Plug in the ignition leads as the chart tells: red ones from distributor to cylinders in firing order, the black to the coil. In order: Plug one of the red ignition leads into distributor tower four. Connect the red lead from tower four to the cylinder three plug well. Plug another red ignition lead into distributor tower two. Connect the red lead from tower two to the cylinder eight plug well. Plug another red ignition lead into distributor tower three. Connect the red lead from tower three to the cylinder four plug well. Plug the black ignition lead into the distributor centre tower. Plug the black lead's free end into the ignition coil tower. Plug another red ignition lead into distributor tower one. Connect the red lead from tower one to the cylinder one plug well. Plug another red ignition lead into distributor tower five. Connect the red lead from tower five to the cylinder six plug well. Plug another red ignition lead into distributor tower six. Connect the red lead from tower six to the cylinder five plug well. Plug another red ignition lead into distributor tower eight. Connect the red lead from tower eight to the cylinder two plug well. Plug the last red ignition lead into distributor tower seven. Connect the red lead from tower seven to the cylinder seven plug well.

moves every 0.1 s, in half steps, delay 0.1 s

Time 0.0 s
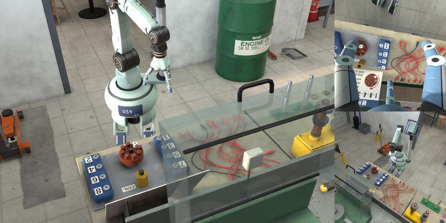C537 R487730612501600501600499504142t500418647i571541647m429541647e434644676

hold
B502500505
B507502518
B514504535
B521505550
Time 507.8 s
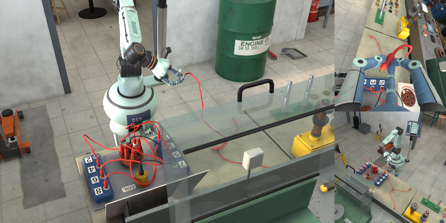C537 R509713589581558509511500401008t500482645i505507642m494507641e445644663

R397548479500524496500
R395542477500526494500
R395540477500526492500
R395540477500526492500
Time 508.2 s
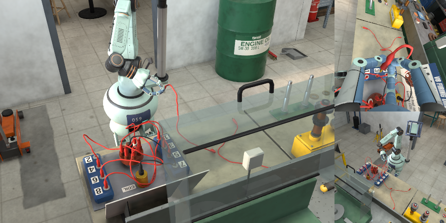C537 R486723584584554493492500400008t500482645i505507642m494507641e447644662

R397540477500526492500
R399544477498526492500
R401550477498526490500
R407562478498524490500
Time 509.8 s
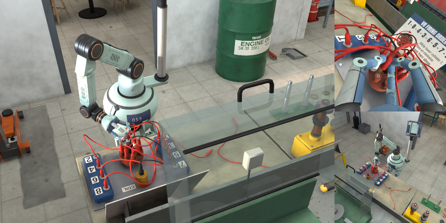C537 R444779569581526448446500416008t500482645i505507642m494507641e406677605

R498498500
hold
hold
R498506500t500520490i484485486m515490489
R496512500t500518491i487486489m512491491
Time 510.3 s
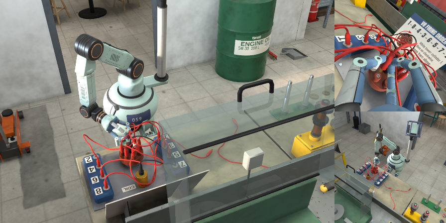C537 R444779569581526448446500416008t500482645i505507642m494507641e406677605

R494516500t500516493i489488491m510493493
R494520502t500515493i490490492m508493494
R496520500t500514494i490491493m507493496
R500518496i491491493m506494496
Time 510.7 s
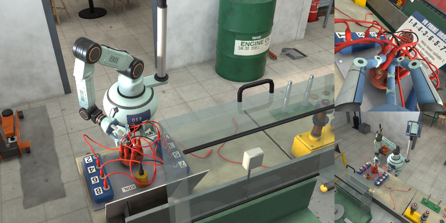C537 R443783570581526448446500416009t500481646i505507643m493507641e404680603

R502514496t500513494i492491494
R502510496
R498506500i493491494m506494496
R492502504t500512494
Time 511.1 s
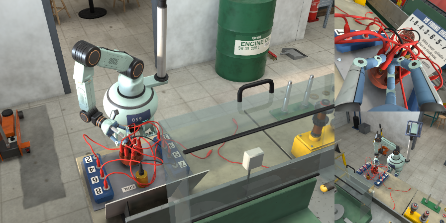C537 R443785569581526448446500416009t500481646i505507643m493507642e403683601

R490502508
R488502509
R488504509
R490504506t500512495i492492494m504494497
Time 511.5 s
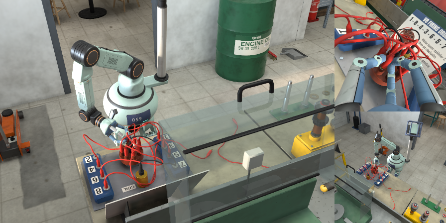C537 R441785570581526448446500416009t500481646i506507643m493507642e401683602

R496506502
R500508500
R502508498
R502510498
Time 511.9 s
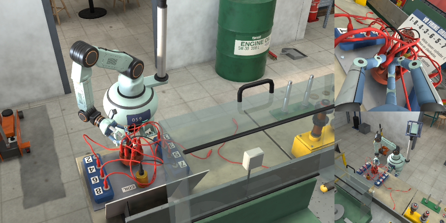C537 R441786571581525448446500416009t500481646i506507643m494507642e400684602

R504510496
R504506496
R504504498
R504504498
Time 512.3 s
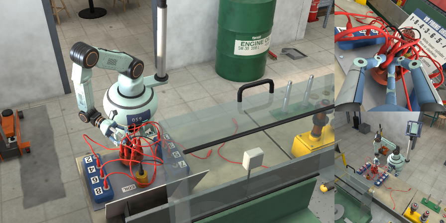C537 R441787570581526448446500416009t500481646i506507643m494507642e400685601

R502504498
R498504500
hold
hold
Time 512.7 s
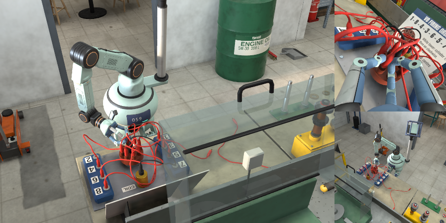C537 R441787570581526448446500416009t500481646i506507643m494507642e400685601

Rm503495497
Ri491492493
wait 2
Rt500506498i495496497m502497499
Rt500499500i500500501m501500500
R500502500500500502500t500498500i502501500m498501500
Rt500496500i503502500m496502500
R502500500502500506500i503502499m496502500
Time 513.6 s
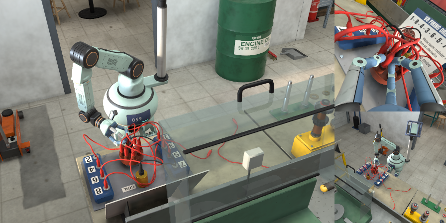C537 R441787570581526448446500416013t500479646i508509644m493508642e400685602

R502500500506500510500t500497500
R500498500509498516500t500501500
R500496500513496519500
R502494500515496525500t500501500i504501501m498501501
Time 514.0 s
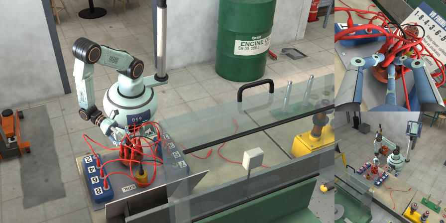C537 R441787570579536450447500415018t500477646i510510643m490509642e404680603

R504494500517494531500i507502502m494502503
R504494500520492533500t500499500i507501502m494502503
R504494498520492533500m495501502
R504494498518492533500t500499500i504500501m496501501
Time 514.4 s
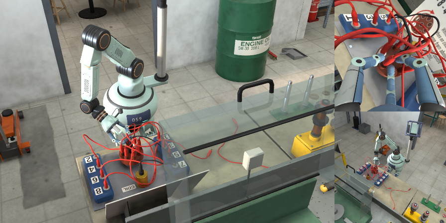C537 R442787571570559461451500413025t500477646i516511645m485511645e415668610

R504496498518490533500m496501501
R502496498516488533500i503501501
R504496498515486531500m497501501
R506498498513484531500i503501501m498500501
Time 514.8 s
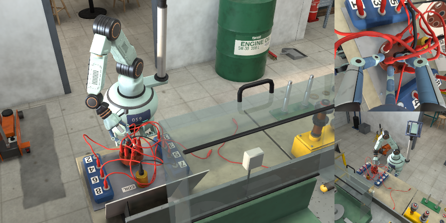C537 R442786571556579474458500409029t500476646i519512646m481512646e427659618

R506498498514484533500
R506498498512484533500i504500501
R508498498509482532500
R508500500509480532500
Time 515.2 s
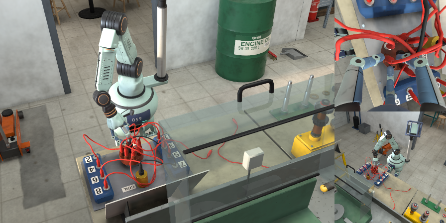C537 R442786571537592488470499405030t500476646i518513646m479512647e436656622

R510502500509478532500i506499501
R512504499507478532500i507499502
R512506501507480532500i509498502
R514506501507482528500i512498502
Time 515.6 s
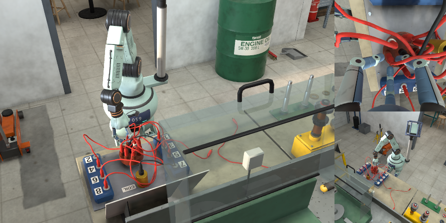C537 R442785571517599496484499401029t500476646i514513645m479512647e441654624

R514508503505484524500i514498503
R512510503505486520500i517498503
R512510505505490516500i520497504
R512512505i523497504
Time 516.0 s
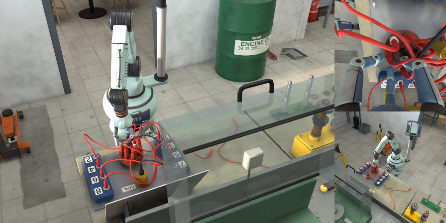C537 R443785570504600498493498400027t500476646i511513644m479512647e445654625

Ri525497504
Ri527497504
Ri528497503
Ri529498503
Ri530498503
Ri531498502
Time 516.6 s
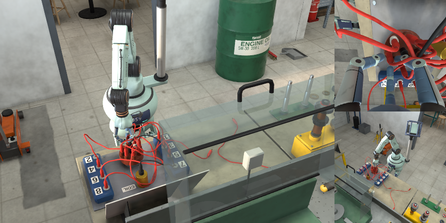C537 R442785570503600498493498400028t500476646i514511646m479512647e445654625

Ri531498502
Ri532499502
R514508505i532499502
R514506505i532499502
Ri532499502
R516504505i532500501
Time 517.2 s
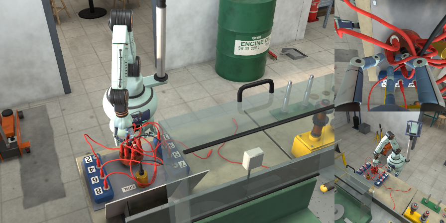C537 R442785570503600498492498400030t500476646i518511646m479512647e445654625

Ri532500501
R514504505i532501501
R514496503i530503501
R514486501
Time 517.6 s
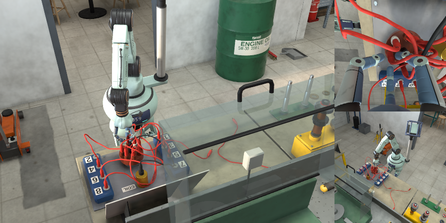C537 R442785571503600498493498400032t500476646i523508647m479512647e445654625

R514474501i524505500
R508464502i514505500
R502464502502510502500i507504500
R500472502502526502500i500502500
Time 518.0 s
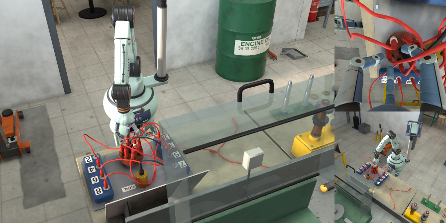C537 R444778571501600499493499400045t500476646i543511648m479512647e446652629

R498486502502538502500i494500500
R498496502502548500500i489500500
R498500502500552500500i486500500
R498500502500552500500i485502499
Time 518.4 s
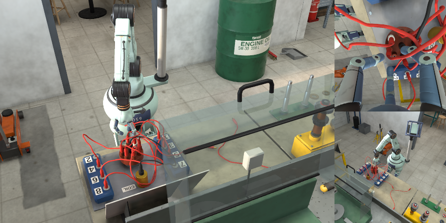C537 R444775571500600500463500407042t500476646i537512648m479512647e446651632

R498500502500552500500i486502499
R498500500500554500500i488501498
R498504500500552498500i491501499
R498508502500548498500i494500499
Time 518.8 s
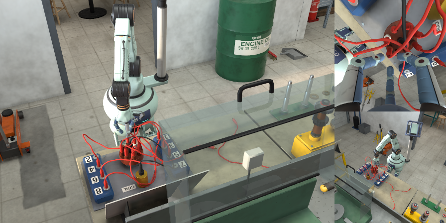C537 R443775571500600500429500429032t500476646i521513647m479512647e446651632

R498522502500532500500
R500536500500514502500i499500500
R500542500500504500500
R500536500i501500500
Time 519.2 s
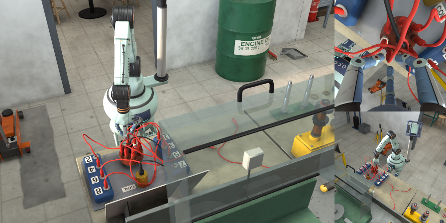C537 R443781572500600500416500445030t500476646i517512646m479512647e446652629

R500528500i502500500
R500522500i503500501
R500514500i504500501
Rt500500501
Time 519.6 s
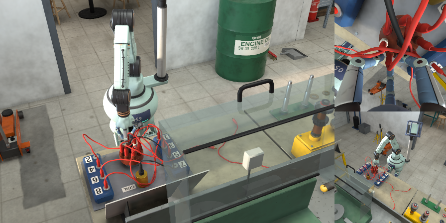C537 R443786572501600499416500445030t500476646i518512646m479512647e446654625

Ri503501501
hold
Ri503501501
hold
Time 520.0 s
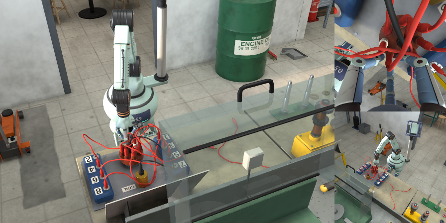C537 R443786572501600499416500445031t500476647i520512647m479512647e446654625

hold
Rt500500499
Ri503501500
R502504498
R500504500t500505500i496497500m504498500
R500504502t500509500
R500504502t500504500m505498500
Rt500505500i495497500m505497500
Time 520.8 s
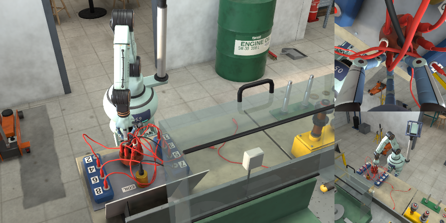C537 R443786572501600499416500445024t500482647i518511647m482510647e446654625

Rt500499500i495497500m504497500
Rt500501500i498498499m501499499
Rt500508497i490494495m509495495
Rt500516492i482489488m518490489
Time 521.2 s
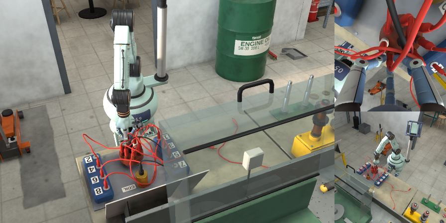C537 R443786572501600499416500445017t500482647i514508647m486508646e446654624

Rt500522488i475485482m525486483
Rt500521488m521488485
Rt500515493i483489489m514492491
Rt500513494i485490491m512493493
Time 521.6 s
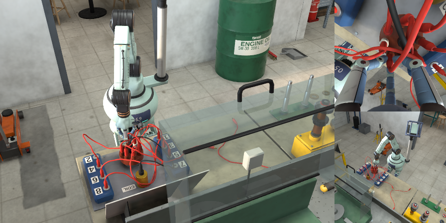C537 R443786572501600500416500445009t500485646i511507645m491505644e446654624

Rm511493493
hold
Rt500513494i486491491m511493493
R500502500502500502500t500512494i487491492m510494494
R502502496508500504500
R504502492514500505500
R502508494510500506500t500513494i485490491m512493493
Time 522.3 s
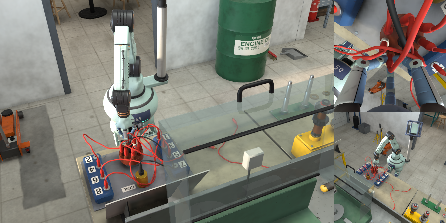C537 R443786572500600502416501445010t500485646i511508646m491506644e446655623

R502514496t500515492i484489489m513492491
R502518498i483489489m514492491
R500524498
R500530498504500500500t500516492i483488488m515491491
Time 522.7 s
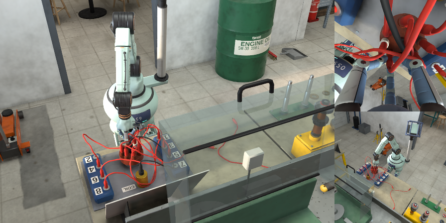C537 R444787572498600505416501445009t500485646i510508645m491505643e447656621

R500536498t500518491i481487486m517490489
R500540498t500520490i479486485m519489487
R500540498t500521488i477485483m521488485
R500540498t500523487i475484481m523486484
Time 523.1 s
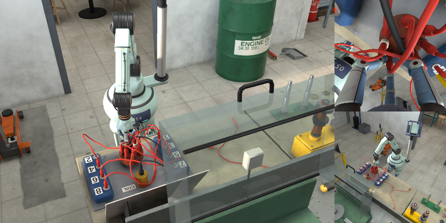C537 R444788571499600505417502445009t500486645i510508644m491505642e446656620

R500540498t500524486i474483479m524485482
Rt500526485i472481477m526484480
Rt500527484i471481476m527484479
Rt500527483i471481475m528484478
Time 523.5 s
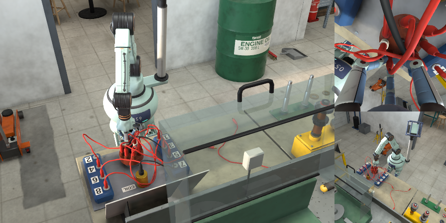C537 R444788571499600505417502445008t500486645i509508643m491505642e446657620

hold
hold
R500524500496502500500t500527483i470480474m528483477
R498510500490502498500t500521488i477484482m522487485
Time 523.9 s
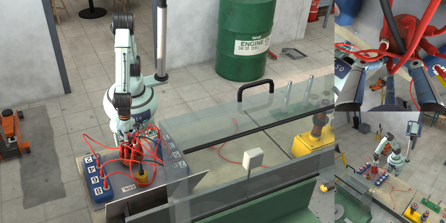C537 R444788572499600504417501445008t500486644i509508643m491506642e446657620

R500508500494500498500t500505497i494494496m505497498
R500508498t500492502i509502502m490505504
R500508498t500490502i512504502m487507504
Rt500489502i513505502m486508504
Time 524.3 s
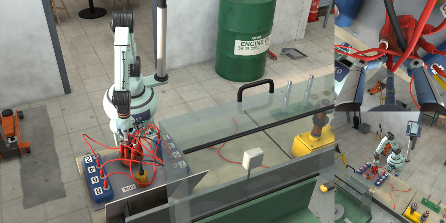C537 R443788572500600499417500445014t500483645i512508645m488507644e446655623

R500500498500490500500t500492501i512505502m492504502
R500492498500478500500t500494501i511505502m498501501
R500492498502466502500t500497500i510503502
R502494496502454502500t500499500
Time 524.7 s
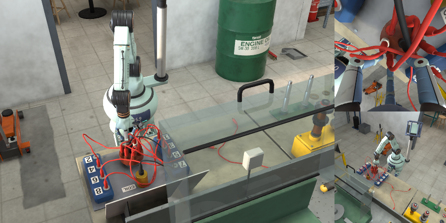C537 R443787572501600499423500436035t500473647i519514646m478513647e446655624

R506496496500448502500t500501500i509499502
R508498498500448502500t500503500i510496502
R508498500500450502500t500503500i511495502
R510498500500454502500i513492502
